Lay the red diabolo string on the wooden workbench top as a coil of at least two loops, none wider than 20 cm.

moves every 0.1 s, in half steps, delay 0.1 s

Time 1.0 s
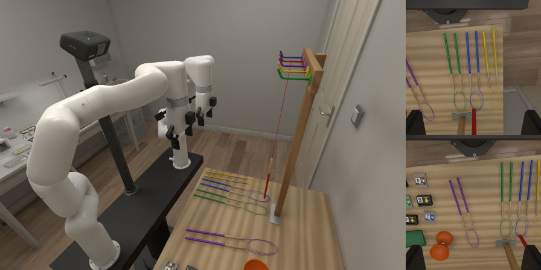C533 R476603398500600500542500591089e390579354 L498614457500600500542500591089e454592542

hold
R504504501500500498500 L504496499498500498500
R512512504499498494500 L509492495497500494500
R525524507498496486500 L519482490496500487500
R539538513495494477500 L530472486493498479500
R554550515494494471500 L539462481490498472500
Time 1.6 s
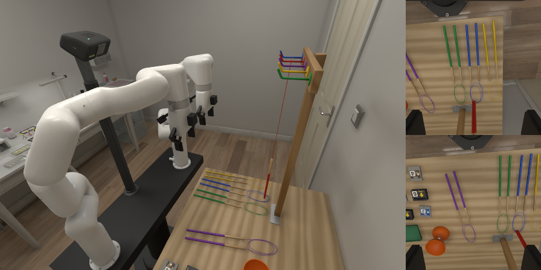C533 R480606399507600499540498591089e388579354 L501611456506600497542500591089e454592542

R564562521493492465500 L547456478486498466500
R570566521493490461500 L553452477485498462500
R568566523493490461500 L552450477485498462500
R570566523493490459500 L552450477485500462500
R572566522491490459460 L552450477485500462460
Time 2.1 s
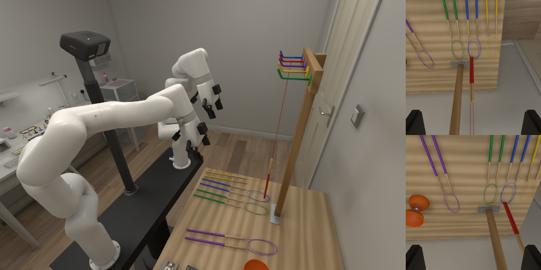C533 R497622404536593494533494594089e384579353 L513599450536592486540499592089e452593543

R570566521491490459460 L552450477485498462460
R570566521493490459460 L552450475483498461460
R570566523493490459460 L552450475485498462460
R569566525493490459467 L552450477485498462475
R567568525493488461500 L552450477485500460500
